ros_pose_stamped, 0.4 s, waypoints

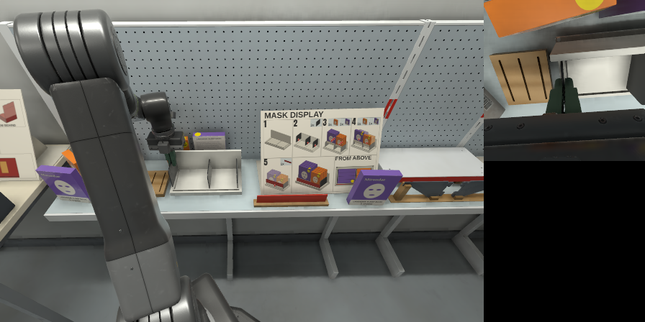R 533 -203 97, 0 1 -100, -58 -82 -1, 2. Base. Head -36 42. Camera -101 -50 653, 60 -43 -67, -59 -81 0
pose: {position: {x: 0.5333, y: -0.2027, z: 0.0968}, orientation: {x: -0.953, y: 0.302, z: 0.001, w: 0.003}}
gripper: {position: 0.0018}
base: {forward: 0.0000, left: 0.0000, turn_left: 0.000}
head: {pan: -0.629, tilt: 0.739}

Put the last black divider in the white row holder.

pose: {position: {x: 0.5278, y: -0.2123, z: 0.0959}, orientation: {x: -0.953, y: 0.302, z: 0.001, w: 0.001}}
gripper: {position: 0.0000}
base: {forward: 0.0000, left: -0.0001, turn_left: 0.000}
